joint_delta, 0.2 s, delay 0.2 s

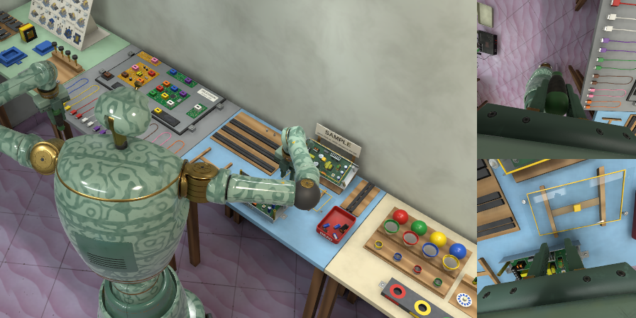R joints 81 91 -82 110 -122 95 -159, 385 -487 94, 1 1 -100, -50 -86 -1, 29. L joints 153 84 -122 131 153 -127 145, 338 357 257, 0 -1 -100, 78 -62 1, 29. Torso joints 279. Base. Camera -897 -521 1602, 66 11 -75, 20 -98 2

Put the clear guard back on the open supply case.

R467466495347530448410500 L500500500500501499501490 B500500500
